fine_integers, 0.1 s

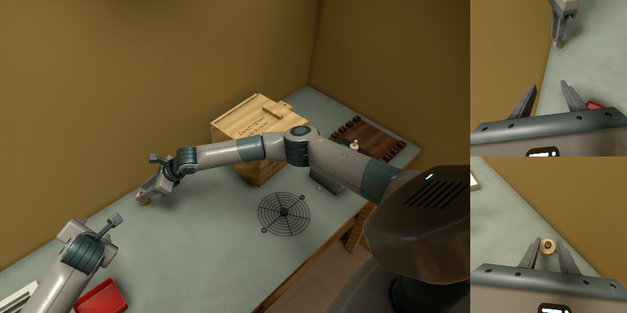R 836 73 51, 52 48 -71, 68 -73 0, 42. L 703 269 184, 68 -18 -70, -71 -37 -60, 63. Base. Camera 84 285 989, 52 -44 -73, -66 -75 -2
83566,7261,5150,-24828,-9829,-10303,4241,70339,26852,18396,-21544,15773,-10364,6348,0,0,0

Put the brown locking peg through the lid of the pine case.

83516,7369,5215,-24831,-9835,-10302,241,70352,26864,18375,-21543,15773,-10363,6348,0,8,0
